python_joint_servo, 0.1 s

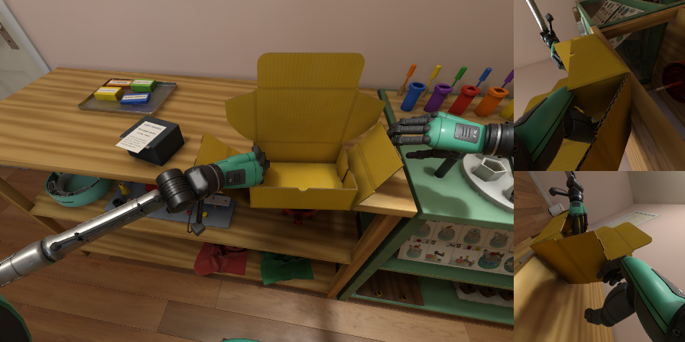R joints 48 57 -43 78 135 -60 -108, 565 -236 969, 47 46 -75, -8 88 48, 58, tips 15 10 125, 21 83 125, 4 83 125, -12 84 121, -26 83 111. L joints 19 51 -41 118 25 -19 -49, 516 98 917, 91 -2 -41, -1 100 -7, 0, tips 14 -41 123, 22 -52 126, 5 -53 126, -13 -47 121, -27 -49 109. Torso joints 283. Base. Head 10 43. Camera 115 14 1336, 66 13 -74, 17 -98 -1
right.servo_j([0.831, 0.998, -0.757, 1.367, 2.360, -1.048, -1.887])
right.gripper.move(0.058)
right.move_thumb(0.015, 0.010, 0.125)
right.move_index(0.021, 0.083, 0.125)
right.move_middle(0.004, 0.083, 0.125)
right.move_ring(-0.012, 0.084, 0.121)
right.move_little(-0.026, 0.083, 0.111)
left.servo_j([0.338, 0.883, -0.719, 2.064, 0.442, -0.334, -0.858])
left.gripper.move(0.000)
left.move_thumb(0.014, -0.041, 0.123)
left.move_index(0.022, -0.052, 0.126)
left.move_middle(0.005, -0.053, 0.126)
left.move_ring(-0.013, -0.047, 0.121)
left.move_little(-0.027, -0.049, 0.109)
torso.move(0.283)
base.move(0.000, 0.000, 0.000)
head.move(0.176, 0.750)

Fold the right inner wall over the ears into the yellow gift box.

right.servo_j([0.868, 0.997, -0.822, 1.502, 2.284, -0.924, -1.779])
right.gripper.move(0.059)
right.move_thumb(0.015, 0.010, 0.124)
right.move_index(0.021, 0.084, 0.125)
right.move_middle(0.004, 0.084, 0.125)
right.move_little(-0.027, 0.087, 0.110)
left.servo_j([0.324, 0.867, -0.724, 2.034, 0.416, -0.315, -0.871])
left.move_thumb(0.020, -0.071, 0.108)
left.move_index(0.019, -0.032, 0.116)
left.move_middle(0.005, -0.044, 0.121)
left.move_ring(-0.012, -0.047, 0.121)
torso.move(0.282)
head.move(0.176, 0.748)
